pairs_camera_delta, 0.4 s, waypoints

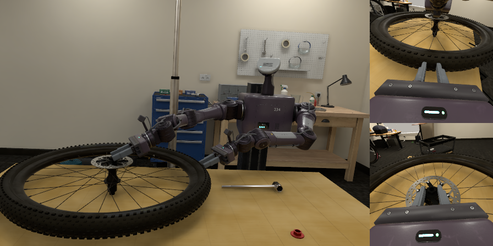R -257 120 1054, -87 41 -26, -37 -20 91, 31. L 81 172 1206, -86 40 -31, -42 -20 89, 25. Camera 491, 5 -98 -20

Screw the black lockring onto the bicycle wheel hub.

R: position x=-3 y=+1 z=+1 rotation rx=+1.3 ry=-20.2 rz=-4.0 | L: position x=-1 y=+1 z=+0 rotation rx=+0.0 ry=-0.1 rz=+0.0
